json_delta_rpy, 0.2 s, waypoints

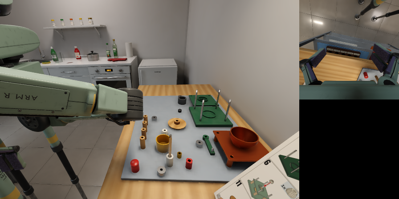R 285 -310 156, 0 0 -100, 0 100 0, 120. Base. Camera 576 -500 429, 11 89 -45, 99 -14 -4

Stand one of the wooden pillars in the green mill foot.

{"arm": {"position": {"x": 0.2, "y": 0.1, "z": 0.0}, "rotation": {"roll": -0.1, "pitch": 0.1, "yaw": 0.0}}, "base": {"forward": 22.3, "left": 35.5, "turn_left": -1.8}}
